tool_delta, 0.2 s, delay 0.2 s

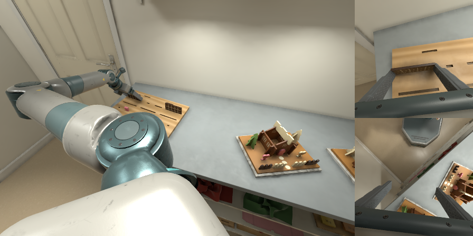R 522 305 87, 0 100 0, -36 0 93, 128. L -296 563 813, 26 82 51, 89 0 -45, 111. Base. Head 69 43. Camera 605, 0 68 73, 100 0 0

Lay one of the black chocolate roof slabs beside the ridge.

R500500500500500500500 L506500491500500500494 B500500500
